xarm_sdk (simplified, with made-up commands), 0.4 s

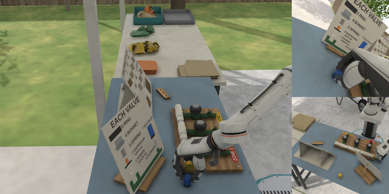R 750 338 899, 0 0 -100, 84 -54 0, 20, tips 22 45 176, 34 87 178, 9 87 178, -14 58 84, -30 58 76. Base. Camera 887 1140 1723, 2 -86 -51, -100 -2 -1
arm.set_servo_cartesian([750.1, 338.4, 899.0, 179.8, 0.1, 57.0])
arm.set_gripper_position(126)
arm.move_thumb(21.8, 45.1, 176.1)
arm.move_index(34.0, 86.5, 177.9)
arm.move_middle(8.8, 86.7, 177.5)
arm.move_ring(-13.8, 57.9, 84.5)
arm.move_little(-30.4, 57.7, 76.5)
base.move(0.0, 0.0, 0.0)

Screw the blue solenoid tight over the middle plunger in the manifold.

arm.set_servo_cartesian([748.9, 335.7, 934.7, 180.3, 0.0, 57.5])
arm.set_gripper_position(33)
arm.move_thumb(23.2, 55.8, 173.6)
arm.move_index(32.8, 81.1, 175.9)
arm.move_middle(8.6, 81.1, 175.4)
arm.move_ring(-13.8, 58.9, 80.5)
arm.move_little(-30.4, 58.7, 73.5)
base.move(-0.2, -0.1, 0.0)
